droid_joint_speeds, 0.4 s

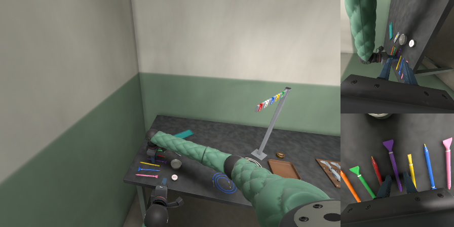R joints 40 34 -51 78 50 -87 -17, 836 -287 15, 0 0 -100, -75 67 0, 32. L joints -7 -3 -43 115 -15 -45 97, 555 -233 148, 76 -52 -40, -33 23 -92, 30. Torso joints 849. Camera 140 -47 849, 75 -39 -54, -46 -89 0

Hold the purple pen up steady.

[0.00, 0.00, 0.00, 0.00, 0.01, 0.00, -0.02, 1.00, 0.00, 0.00, 0.00, 0.00, 0.00, 0.00, 0.00, 0.73, 0.000]
